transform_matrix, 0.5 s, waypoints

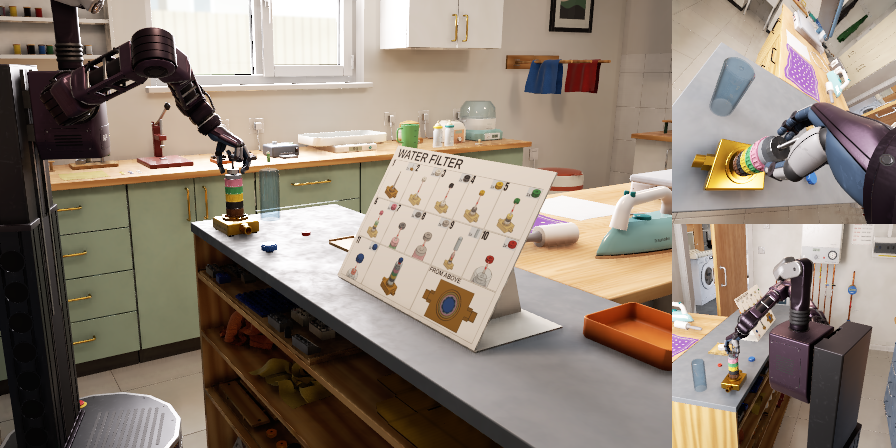R 452 -108 168, -1 0 -100, 100 -5 -1, 40, tips 13 13 104, 20 65 105, 5 65 105, -8 34 55, -18 32 50. Base. Camera 447 -1765 419, 16 96 -24, 99 -17 -1
matrix: 0.051 0.999 -0.006 0.452 0.999 -0.051 0.003 -0.108 0.003 -0.006 -1.000 0.168; gripper: 0.040; thumb: 0.013 0.013 0.104; index: 0.020 0.065 0.105; middle: 0.005 0.065 0.105; ring: -0.008 0.034 0.055; little: -0.018 0.032 0.050
base: 0.000 0.000 0.000

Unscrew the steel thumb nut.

matrix: 0.887 0.462 -0.005 0.452 0.462 -0.887 0.002 -0.108 -0.004 -0.004 -1.000 0.168; gripper: 0.027; thumb: 0.013 0.021 0.104; index: 0.020 0.060 0.105; middle: 0.005 0.059 0.105; little: -0.018 0.033 0.049
